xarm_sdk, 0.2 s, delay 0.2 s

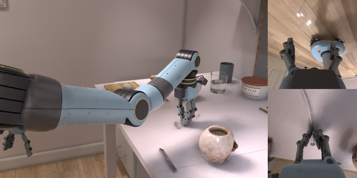R 682 -416 766, 3 -1 -100, -40 -92 0, 2. L 476 241 563, -13 0 -99, 0 -100 0, 104. Camera -248 -659 1222, 85 41 -33, 44 -90 0
right.set_servo_cartesian([682.4, -415.9, 765.5, -180.0, -2.1, -23.3])
right.set_gripper_position(17)
left.set_servo_cartesian([475.6, 241.3, 562.9, -179.8, 7.7, 0.0])
left.set_gripper_position(850)

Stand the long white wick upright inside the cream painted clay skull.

right.set_servo_cartesian([664.0, -410.5, 798.4, -180.8, -17.7, -23.7])
right.set_gripper_position(0)
left.set_servo_cartesian([475.4, 241.1, 563.4, -179.8, 7.6, 0.0])
